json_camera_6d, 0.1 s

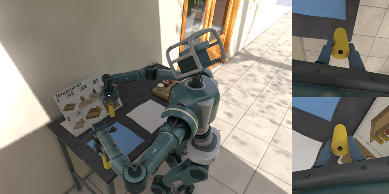R -233 62 1401, 1 80 60, -100 -1 3, 33. L -208 309 1071, 1 79 61, 67 45 -59, 33. Base. Camera 1014, -1 -80 -60
{"right": {"position": [-0.233, 0.062, 1.401], "rotation": [-0.029, 0.600, -0.799, -1.000, -0.011, 0.028], "gripper": 0.033}, "left": {"position": [-0.208, 0.309, 1.071], "rotation": [0.745, -0.410, 0.526, 0.667, 0.449, -0.595], "gripper": 0.033}, "base": [0.000, 0.000, 0.000]}

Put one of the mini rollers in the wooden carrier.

{"right": {"position": [-0.228, 0.014, 1.398], "rotation": [-0.020, 0.599, -0.800, -1.000, -0.006, 0.021], "gripper": 0.025}, "left": {"position": [-0.209, 0.260, 1.070], "rotation": [0.745, -0.410, 0.526, 0.667, 0.448, -0.596], "gripper": 0.027}, "base": [0.000, 0.000, 0.000]}
